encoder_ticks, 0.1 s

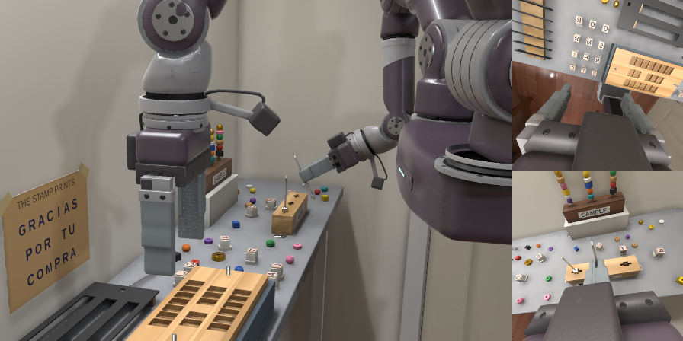R joints 74 47 31 115 -64 -63 -13, 321 -445 112, 85 -5 -53, -7 -100 -1, 2. L joints 16 17 21 111 0 30 -16, 386 281 206, 0 0 -100, 0 -100 0, 94. Torso joints 769. Base. Camera 204 843 424, 17 -96 -23, -98 -18 2
2888,2577,2400,3356,1322,1329,1903,2,2230,2241,2292,3316,2047,2391,1866,94,769,0,0,2048

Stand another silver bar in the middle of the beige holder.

2901,2619,2416,3319,1300,1245,1884,0,2230,2241,2291,3316,2047,2391,1867,94,769,0,0,2048
